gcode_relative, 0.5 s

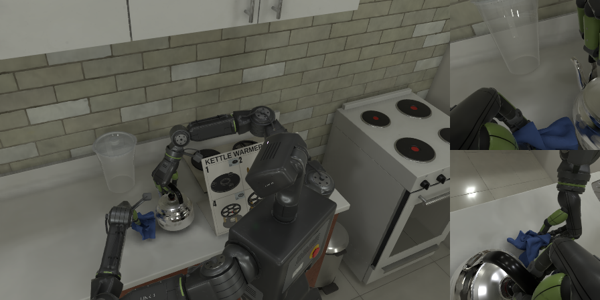R 498 -14 146, 1 -18 -98, -2 98 -18, 0, tips 14 36 123, 20 44 123, 5 44 123, -12 47 122, -27 48 109. L 531 123 79, -7 -40 -91, -98 20 -1, 4, tips 13 -35 125, 23 -52 126, 4 -56 126, -13 -47 121, -28 -48 109. Base. Camera -308 676 1206, 49 -60 -63, -75 -66 5

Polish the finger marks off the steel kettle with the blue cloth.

T1 G91 G1 X-8.9 Y7.7 Z0.1 A3.5 B-0.1 C4.0 S3.2
T1 M100 (thumb) -1.8 -24.2 5.5
T1 M100 (index) 2.7 23.0 10.4
T1 M100 (middle) 0.0 8.4 0.5
T1 M100 (ring) 0.0 6.2 0.0
T1 M100 (little) -1.4 6.7 0.6
T2 G91 G1 X-72.4 Y-14.6 Z-22.7 A-7.6 B2.8 C12.9 S0.0
